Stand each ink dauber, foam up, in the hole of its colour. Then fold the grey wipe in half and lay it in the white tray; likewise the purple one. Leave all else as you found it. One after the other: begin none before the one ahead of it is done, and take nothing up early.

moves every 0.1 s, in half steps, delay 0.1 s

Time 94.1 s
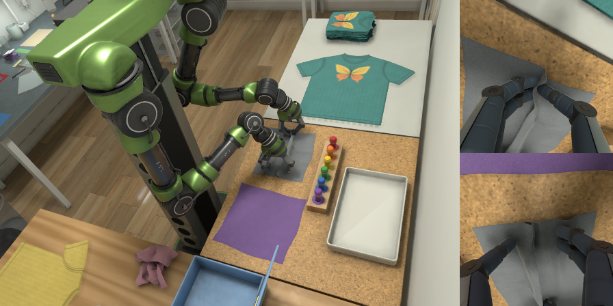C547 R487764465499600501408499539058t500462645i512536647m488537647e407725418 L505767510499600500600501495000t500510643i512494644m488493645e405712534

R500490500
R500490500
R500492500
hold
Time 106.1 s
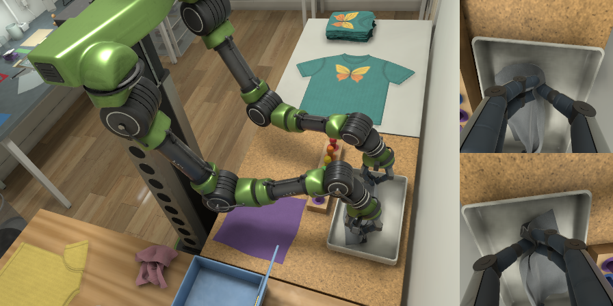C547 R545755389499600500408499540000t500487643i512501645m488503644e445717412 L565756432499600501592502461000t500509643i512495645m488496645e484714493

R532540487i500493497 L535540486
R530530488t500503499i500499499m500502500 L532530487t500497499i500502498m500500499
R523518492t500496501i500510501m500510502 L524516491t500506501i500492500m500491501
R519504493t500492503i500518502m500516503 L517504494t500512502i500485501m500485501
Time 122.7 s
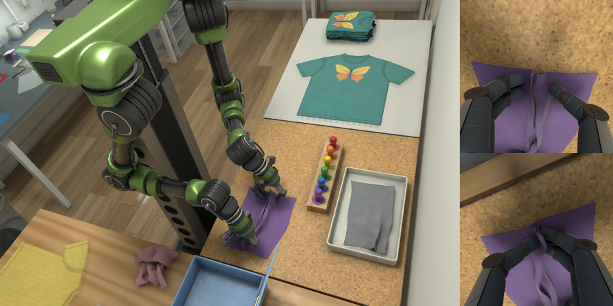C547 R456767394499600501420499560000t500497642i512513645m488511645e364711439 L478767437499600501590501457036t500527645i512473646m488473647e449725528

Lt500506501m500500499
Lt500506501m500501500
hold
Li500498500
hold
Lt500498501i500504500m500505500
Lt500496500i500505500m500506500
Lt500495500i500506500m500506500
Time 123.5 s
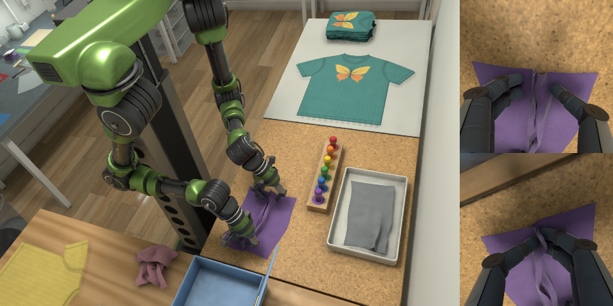C547 R456767394499600501420499560000t500497642i512513645m488511645e364711439 L478767437499600501590501457037t500528646i512473647m488475647e450725528

L500506500t500494500i500506500m500506500
Li500506500m500506500
Lt500499500i500506500m500506500
Li500506499m500506499
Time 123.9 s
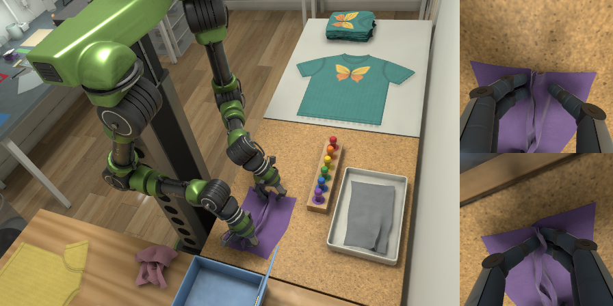C547 R456767394499600501420499560000t500497642i512513645m488511645e364711439 L479767437499600500590501457027t500526646i512480647m488483647e450725528

Li500507499m500506499
L498508501501498502500m500506499
Li500505500m500505500
Li500505500m500504500
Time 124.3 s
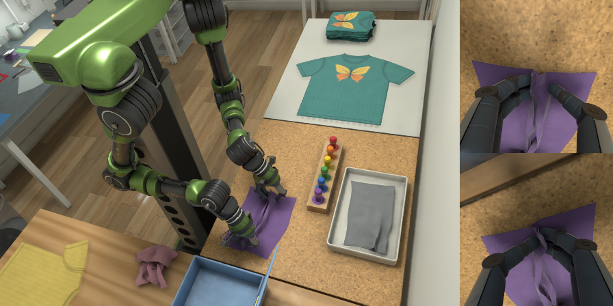C547 R456767394499600501420499560000t500497642i512513645m488511645e364711439 L479767437499600500591501458021t500526646i512486646m488489646e450725528

Li500505500m500504500
Li500505500m500504500
Li500506500m500504501
Li500501499m500504500
Li500501499m500505500
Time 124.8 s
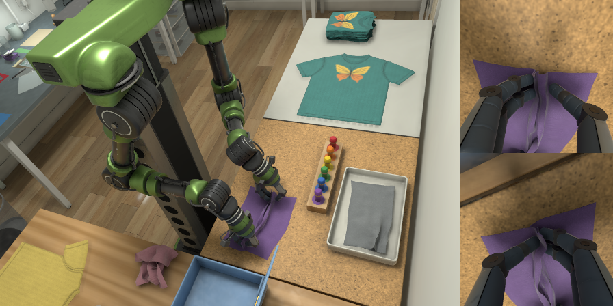C547 R456767394499600501420499560000t500497642i512513645m488511645e364711439 L478767437499600500591501458019t500527646i512488648m488494647e450725528

L501510502501498502500t500498499i500503499m500501499
Lt500493498i500506498m500503498
L499508503t500489497i500509497m500506497
Lt500485496i500512496m500508496
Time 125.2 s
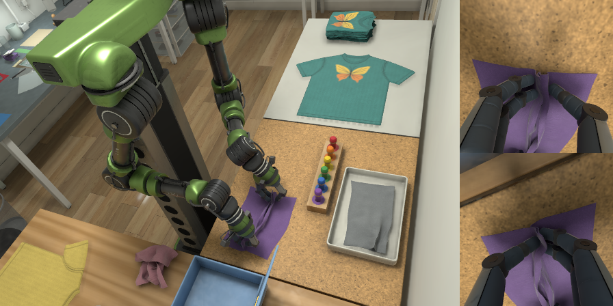C547 R456767394499600501420499560000t500497642i512513645m488511645e364711439 L479767437499600500591501459015t500525645i512490646m488497646e450725528

hold
Li500506498m500506498
Lt500493498i500505498
Lm500506498
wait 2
R502498499 L498498501
R502492499 L498492501
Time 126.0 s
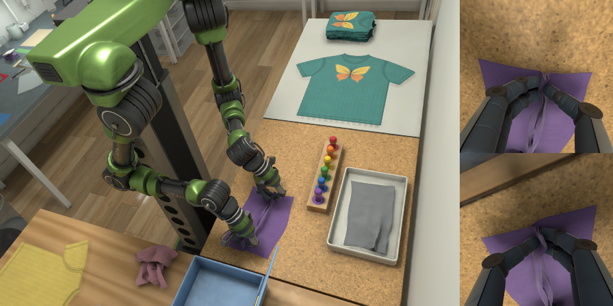C547 R456767394499600501420499560000t500497642i512513645m488511645e364711439 L479767437499600500591501459000t500517643i512498644m488502644e450725528

R502484499 L500484500t500493498
R503474501t500505498 L500474500t500493498i500505499
R502456504i500494498 L499456498m500507497
R504438505 L501438497
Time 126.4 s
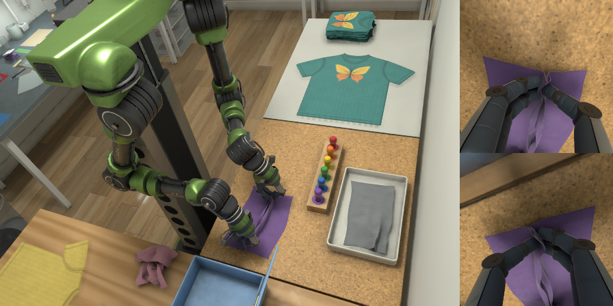C547 R457764394499600501420499560000t500497642i512511645m488511645e364711439 L479764437498600501591502459000t500515643i512499644m488501645e450725527

R511424504 L507426497t500493498i500505498
R521420501m500494499 L519422498
R538418500 L537420498500502500500m500508497
R553418499499502503500i500493498m500494498 L552418498502504499500i500505498
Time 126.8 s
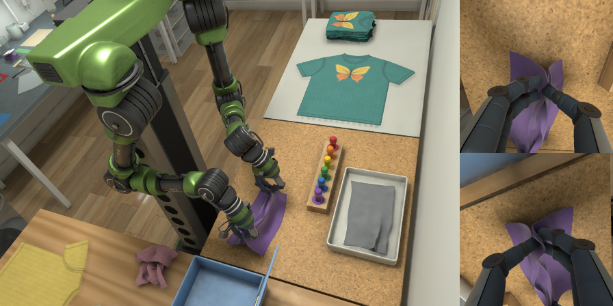C547 R458753394500600501420499560000t500497642i512511645m488511645e366713437 L480753436498600500591502459000t500515643i512499645m488502645e450725523

R564416499t500506498 L563414497t500492497
R568414499 L568414499502504499500i500506497
R570414498500502500500i500493497m500494498 L568414499500504500500t500491497
R568414499t500507497 L568416499500504500500
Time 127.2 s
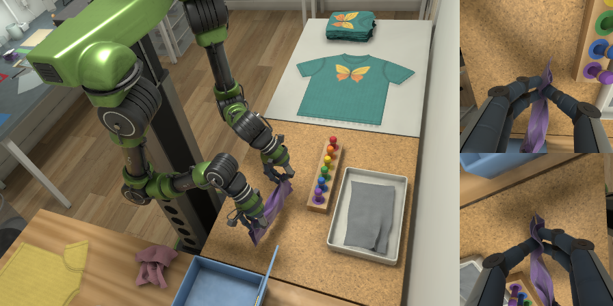C547 R468739394499600500420499560000t500497642i512511646m488510645e381720428 L490739436498600501590502457000t500516644i512500645m488502646e453725514

R568414499500504500500i500492497 L568416499500504500500
R564418501 L566418500500504500500
R554430501 L555430500
R540448501 L540448501
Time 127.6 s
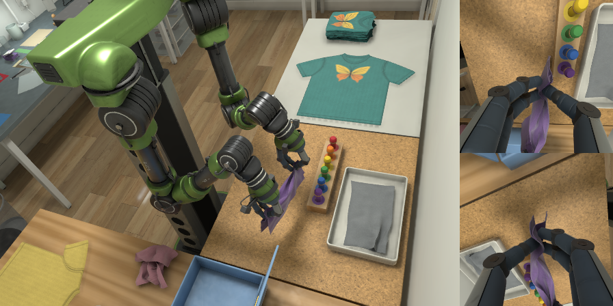C547 R481724394499600500421499562000t500497643i512510646m488510645e405725420 L502724435498600501589502455000t500515644i512500645m488502646e459723503

R522468501 L521470501502502499500
Rm500493497
L499496503
L499498503499500498500
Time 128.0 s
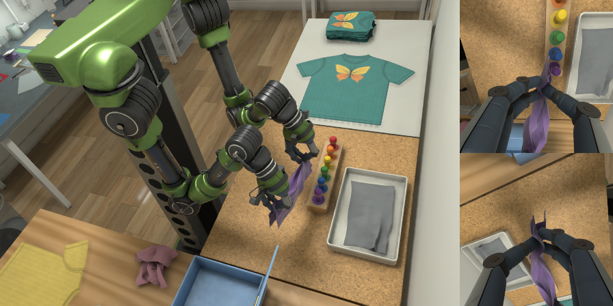C547 R486717393499600500422499562000t500497643i512510646m488510645e416725418 L507717435498600502589503454000t500515644i512500645m488502646e464721497

hold
hold
hold
hold
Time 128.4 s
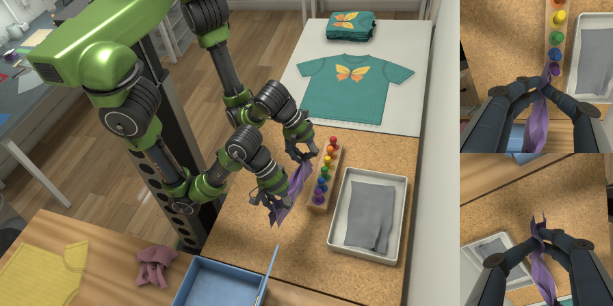C547 R486717393499600500422499562000t500497643i512510646m488510645e417725418 L508717435499600501589502454000t500515644i512500645m488502646e463721497

R497500504 L496498502
hold
hold
hold
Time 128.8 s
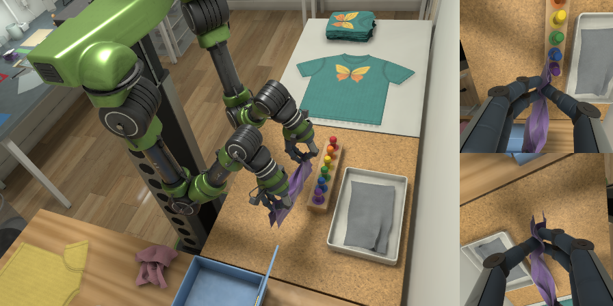C547 R486717394499600500421499562000t500497643i512510646m488510645e416725418 L507717435499600501589502454000t500515644i512500645m488502646e463721497

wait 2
R501498502 L502500504
R516498506500496500500 L515498508500498500500
R538494511500492500500 L535496514
R573492519500484500500 L563492521500494500500
R598490525500478500500 L586490528500492500500
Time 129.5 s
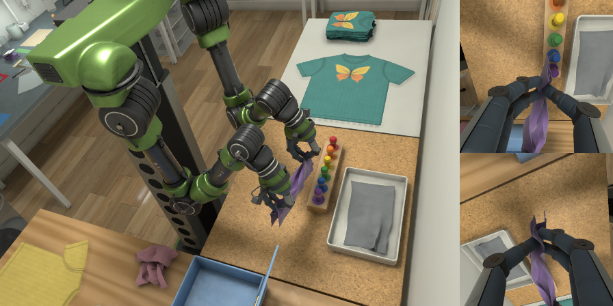C547 R489717394499600500420499560000t500497643i512510646m488510645e419724417 L510717436499600501589502454000t500515644i512500645m488502646e464721497

R617488529500472500500 L603488536500490500500
R620492530501472497500 L606494536500492500500
R602514525501476497500 L591514530499492498500
R576542520501482497500 L570542522
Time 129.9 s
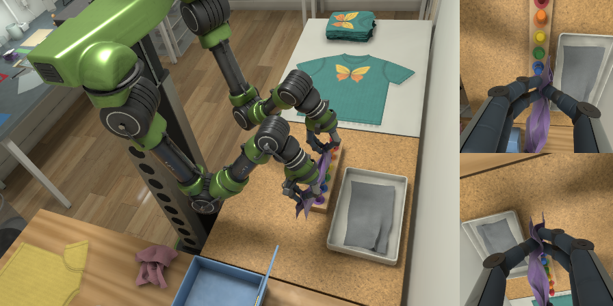C547 R510715399498600500411498546000t500497643i512510646m488510645e437721416 L529716442498600501591503459000t500515644i512500645m488502646e473718496

R543570511 L539568513
R521584503 L520584506
R517592494 L516590497
R527590487 L528588489
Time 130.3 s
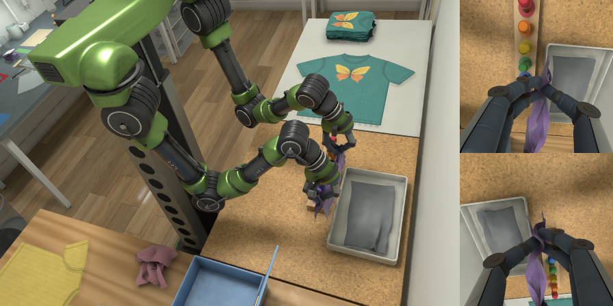C547 R519727401499600500409499541000t500497643i512510646m488510645e433722416 L536727444498600501592502461000t500515644i512500645m488502646e471720501

R550578479 L550576479
R569564472 L566564471
R574550470 L571550469
R570544469 L567544473
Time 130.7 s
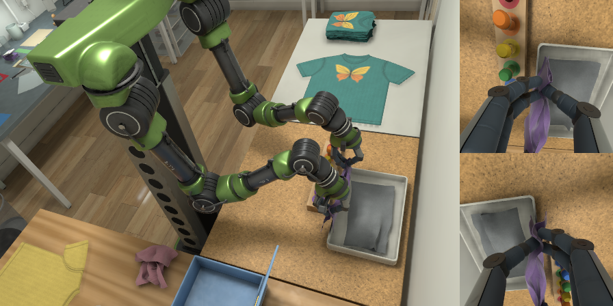C547 R526740398499600501409499541000t500497643i512510646m488510645e434721416 L544739441498600501592502461000t500515644i512500645m488502646e472720501

R562542473 L561540475
R559540475 L558542477
R554540479 L553540477
R550540479 L548540480
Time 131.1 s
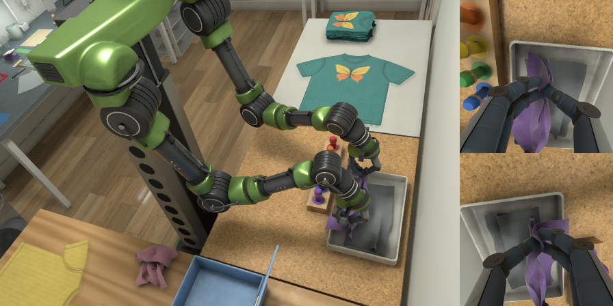C547 R539749392499600501409498541000t500497643i512510646m488510645e444718413 L557749435498600502592502461000t500515644i512500645m488502646e480716496

R544540481 L541540483
R539540484 L537540485
R535540486 L535540486
R535536486 L535536486
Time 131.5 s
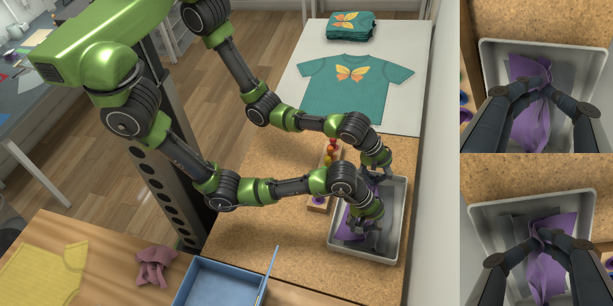C547 R547756389499600501409499541000t500497643i512510646m488510645e449716412 L564756432498600501592502461000t500515644i512500645m488502646e484714493

R530526488t500501499i500496498m500497499 L530528488t500495498i500500499m500500498
R524514491t500490502i500504500m500505500 L524514491t500501500i500488501m500487500
R518504491t500482503i500509501m500510501 L517504494t500506502i500481502m500479501
R516496492t500482502i500511501m500510501 L514496493t500507502i500481502m500479501
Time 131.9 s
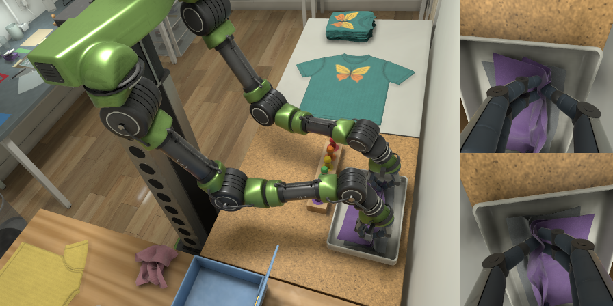C547 R553761386499600500409499541001t500493643i512511645m488511645e453713410 L570761430498600501592502461002t500515643i512495645m488497645e488712491

R514494493i500508501 L514494493i500488501m500486501
R515492495t500495500 L514494493
R515494495i500501500 L517494494m500498500
R517492494 L517492494
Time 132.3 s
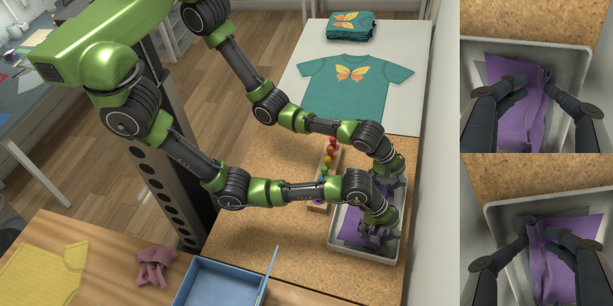C547 R555760385499600500409499541025t500478645i512520647m488520646e455712410 L572760429498600501592502461024t500521645i512480646m488480646e490710490

R514494493 L515492495
R513494494 L513492494
R509494496 L509494496
hold
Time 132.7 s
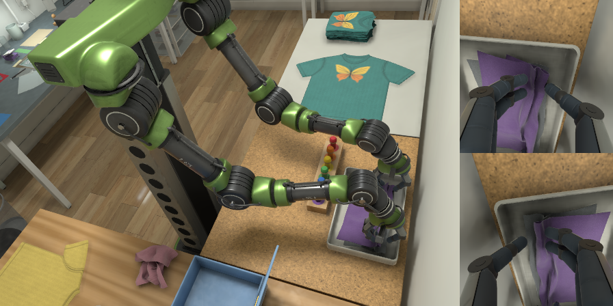C547 R559759384499600500409499541025t500478645i512520647m488520646e459710409 L575759427499600501592502461025t500521645i512479646m488479646e493708488

hold
hold
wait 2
L492498502t500496500i500505500m500504500
L485496501
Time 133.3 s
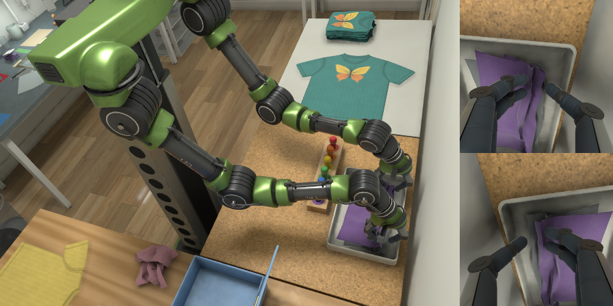C547 R559759384499600500409499541025t500478645i512520647m488520646e459710409 L576759427499600501592502461024t500521645i512480646m488480646e493708488

L480496500m500504500
L480498500t500497499
L485506501t500499500
L491514500t500497499i500502499m500502499
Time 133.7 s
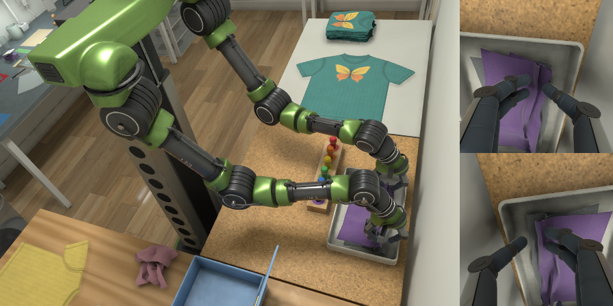C547 R559759384499600500409499541025t500478645i512520647m488520646e459710409 L573759427499600501592502461016t500517645i512484646m488484646e490709489

L496520500t500501500i500499500m500499500
L498520501t500498500i500502500m500502500
Lt500499501
L501506502t500497501i500504501m500503501
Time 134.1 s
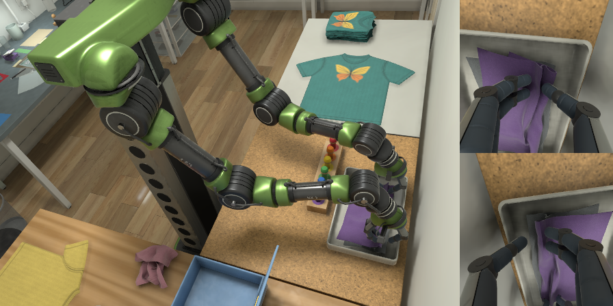C547 R559759384499600500409499541025t500478645i512520647m488520646e459710409 L572762427499600501592502461013t500516645i512485646m488485646e490710489

Lt500496500i500504500m500504500
L502498499t500495500i500505500m500504500
Lt500495500i500505500m500505500
L502498499t500495500i500505500m500504500
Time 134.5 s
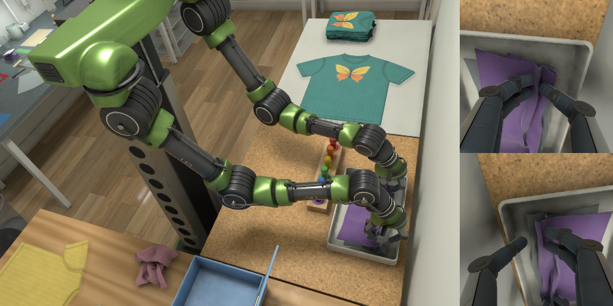C547 R559759384499600500409499541025t500478645i512520647m488520646e459710409 L573763427499600501592502461004t500511645i512490647m488489646e491709488

L500498500t500495500i500505500m500505500
Lt500495500i500505500m500505500
Lt500495500i500505500m500505500
Lt500494500i500506500m500506500
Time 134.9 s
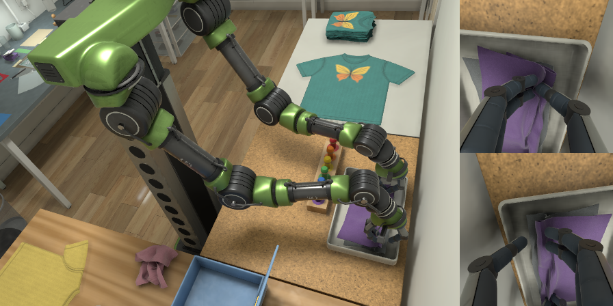C547 R559759384499600500409499541025t500478645i512520647m488520646e459710409 L573763427499600501592502461000t500507646i512493647m488492647e491709488

Lt500498499i500507499m500506499
Lt500496498i500505498m500503499
Lt500490496i500509496m500507497
Lt500485494i500511495m500510496
L498496501t500484493i500512494m500511495
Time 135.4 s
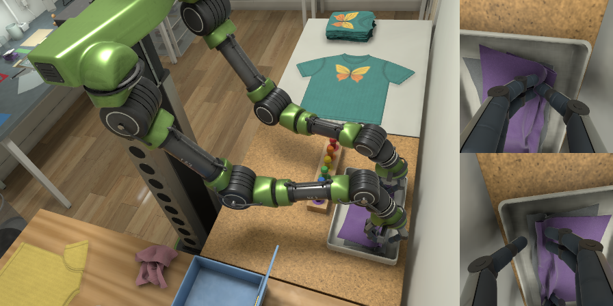C547 R559759384499600500409499541025t500478645i512520647m488520646e459710409 L573763427499600501592502461000t500507647i512495648m488494648e491709488

L500486500
L502476499
L508468498
L512472497
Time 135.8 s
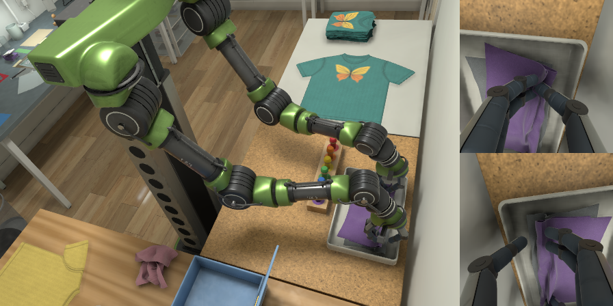C547 R559759384499600500409499541025t500478645i512520647m488520646e459710409 L574760426499600501592502461000t500507647i512494648m488494648e491709488

L515484495
L519500493
L519512493
L519514493
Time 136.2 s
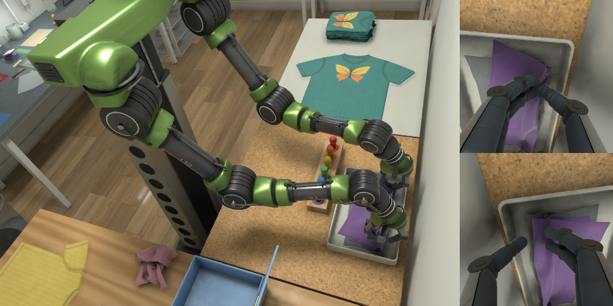C547 R559759384499600500409499541025t500478645i512520647m488520646e459710409 L577759425499600501592502461000t500507647i512494648m488494648e494706486

L512512497
hold
hold
hold
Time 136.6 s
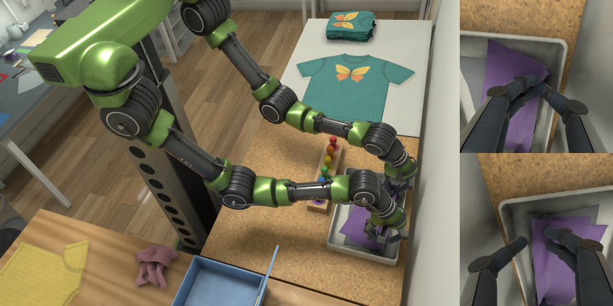C547 R559759384499600500409499541025t500478645i512520647m488520646e459710409 L579760425499600501592502461000t500507647i512494648m488494648e496705485

R497482504
R492470506 L498498501
R480470514500512500500
R465482523500524500500
R456494529500536500500
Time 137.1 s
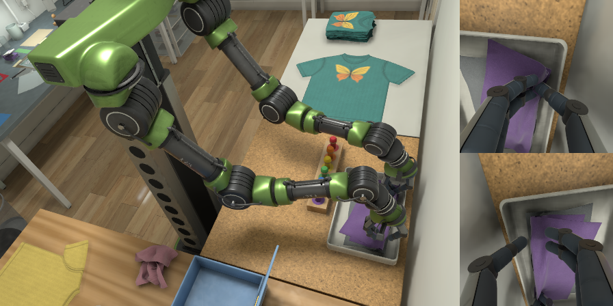C547 R558756384499600500409499542025t500478645i512520647m488520646e458710409 L579760425499600501592502461000t500507647i512494648m488494648e496705485

R455504530500536500500
R463516524499528503500
R474528519499516503500 L498498501
R487532510
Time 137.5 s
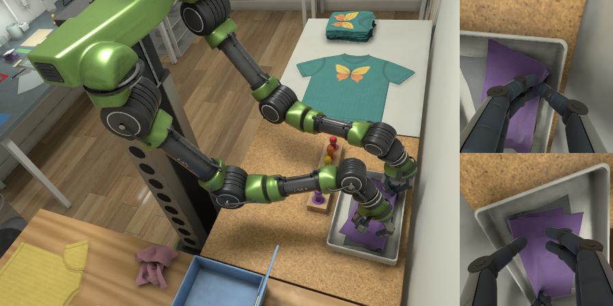C547 R551756389499600501420499559025t500478645i512520647m488520646e452714413 L579760425499600501592502461000t500507647i512494648m488494648e496705485

R494534505500502500500
R496522502
hold
hold
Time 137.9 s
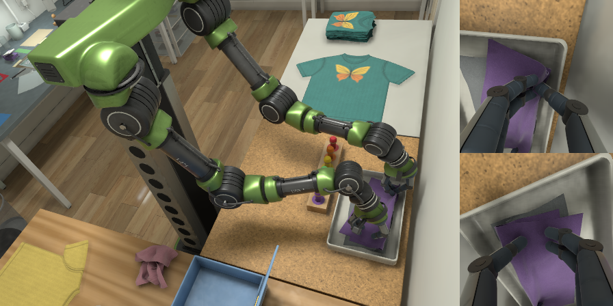C547 R549762390499600500421499562025t500478645i512520647m488520646e451715413 L579760425499600501592502461000t500507647i512494648m488494648e496705485

hold
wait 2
R498504501
R498508501
R498510501
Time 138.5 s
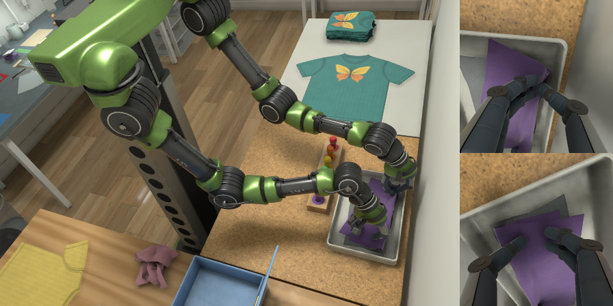C547 R549762390499600500421499562025t500478645i512520647m488520646e450715413 L579760425499600501592502461000t500507647i512494648m488494648e496705485

R498508501
hold
hold
hold
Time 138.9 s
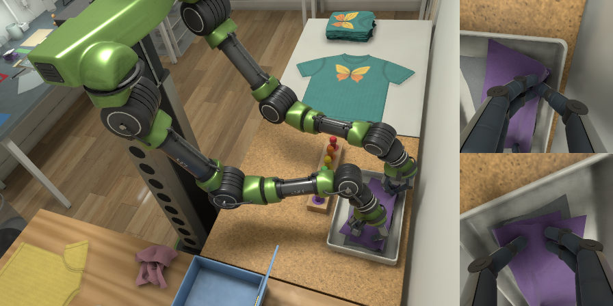C547 R549764390499600500421499562025t500478645i512520647m488520646e450715413 L579760425499600501592502461000t500507647i512494648m488494648e496705485

R499500503
R499502503
hold
hold
Rt500501500
hold
Rt500501501
Rt500500501
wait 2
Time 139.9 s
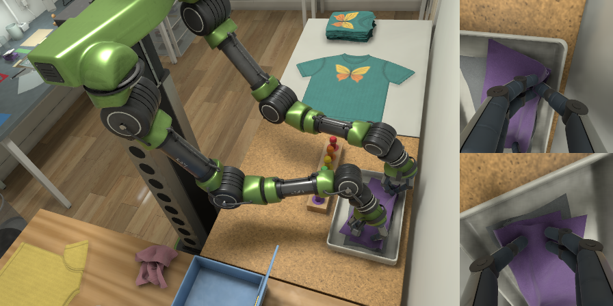C547 R549764391499600500421499562024t500479646i512520647m488520646e450715414 L579760425499600501592502461000t500507647i512494648m488494648e496705485

R499500498
hold
hold
R498500501t500499500
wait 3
R498500501t500499500
R498502501502500499500t500502500i500497500m500497500
R500502500t500504499m500498500
R501502497t500507498i500495499m500496499
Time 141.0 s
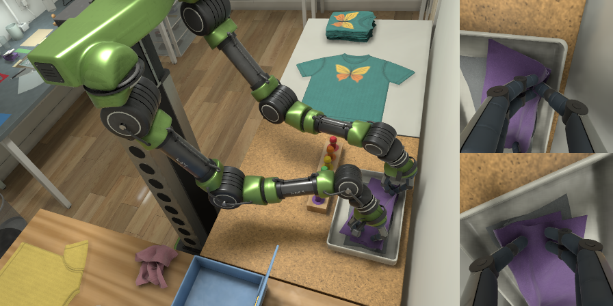C547 R549765390499600501421499562023t500479646i512519647m488519646e450715413 L579760425499600501592502461000t500507647i512494648m488494648e496705485

R503502496t500508497i500494498m500495498
R505500496t500507498
R506498495m500496499
R506498495
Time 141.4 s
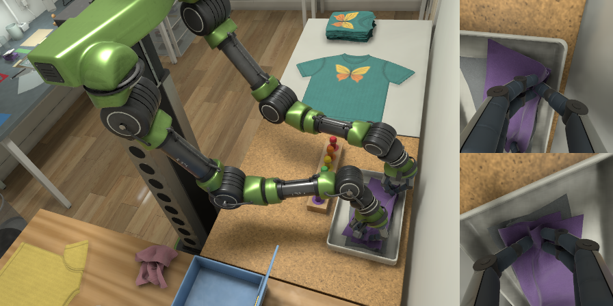C547 R550765389499600501421499562009t500488643i512514645m488514645e451715413 L579760425499600501592502461000t500507647i512494648m488494648e496705485

R505498496t500502500i500498500m500498500
R503498496i500498500m500498500
R503498496
Rt500502500i500498500m500498500
